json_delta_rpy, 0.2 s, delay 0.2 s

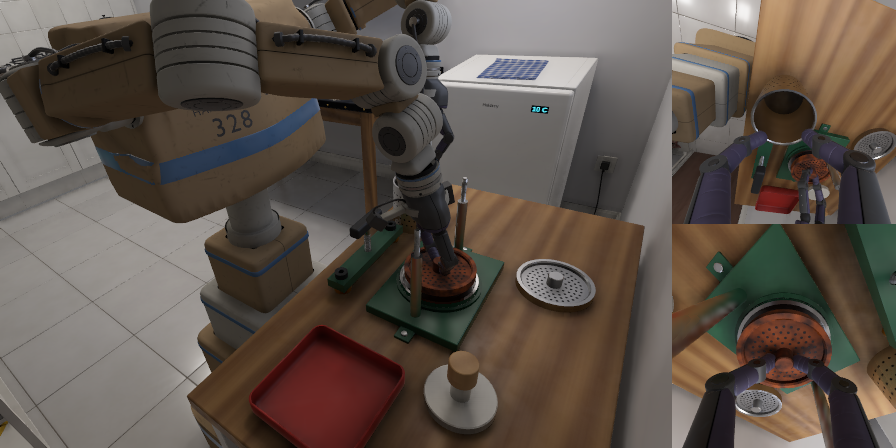R 460 -4 60, 15 18 -97, -76 65 0, 15, tips 0 -16 145, 0 16 146. L 337 168 140, 6 -20 -98, 95 30 0, 39, tips 0 29 146, 0 -27 147. Base. Camera 640 -469 459, -53 65 -54, 80 59 -9

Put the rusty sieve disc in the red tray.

{"right": {"position": {"x": -0.3, "y": -0.2, "z": 47.3}, "grip": 0.00}, "left": {"position": {"x": 0.2, "y": -0.2, "z": 0.3}}}
